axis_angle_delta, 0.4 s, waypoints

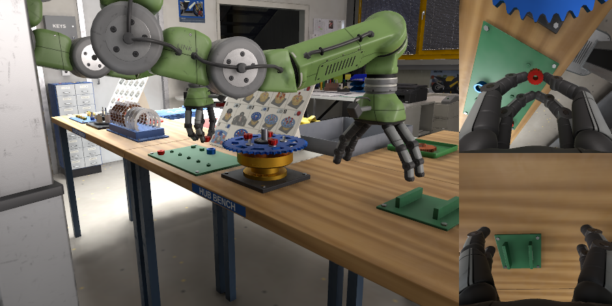R 459 -402 961, 0 -1 -100, 16 99 -1, 126, tips 19 -81 143, 18 80 143, -18 81 143, -18 -81 143. L 463 137 956, 0 0 -100, -95 -31 0, 20, tips 18 18 146, 18 -19 146, -18 -5 145, -18 6 145. Base. Camera -272 -695 1183, 70 67 -25, 69 -72 -3

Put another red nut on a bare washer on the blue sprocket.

right position: 0.0 0.0 0.0; rotation: 0.21 0.59 0.78 0.2; thumb: 0.0 -0.1 0.0; index: 0.0 0.1 0.0; middle: 0.0 0.0 0.0; ring: 0.0 0.0 0.0
left position: -0.6 -9.4 3.6; rotation: -0.01 0.00 1.00 33.0; gripper: 0.6; thumb: 0.0 -1.0 -0.4; index: 0.0 1.5 -0.5; middle: 0.0 1.3 -0.6; ring: 0.0 -1.3 -0.6
base: 0.0 0.1 0.0
